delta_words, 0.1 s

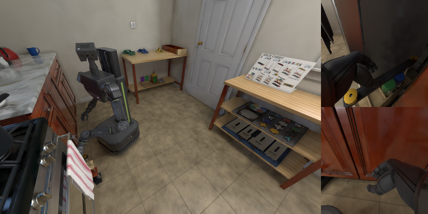R -890 978 1038, 26 71 -66, -93 0 -36, 24, tips 13 21 104, 18 58 106, 3 58 105, -11 58 103, -23 60 91. L -666 870 489, -62 75 -22, -33 1 94, 27, tips 13 -18 104, 17 -58 105, 3 -57 105, -10 -58 102, -22 -71 93. Base. Camera 1319, 1 60 80, 100 -1 0

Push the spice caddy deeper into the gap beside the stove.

R right 0 tipaway 0 L right 45 up 29 away 26 tipaway 2 cw 10 tipright 1 close 8t500496500i500505500m500505500r500505500l499496499 B500500500
